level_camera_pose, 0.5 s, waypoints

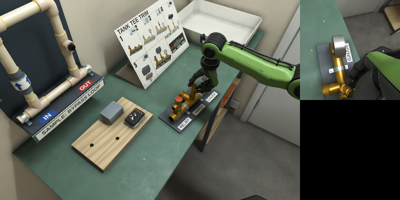R 174 653 616, -58 82 5, 82 58 3, 27, tips 16 26 124, 24 66 125, 5 69 125, -10 43 56. Base. Camera 773, -1 77 64, 100 1 0
R543663404442582505582558503027t500500500i500500500m500500500r500500500 B500500500

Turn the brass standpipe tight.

R543663404460584465561554559031t499498501i500504501m501501501r500497509
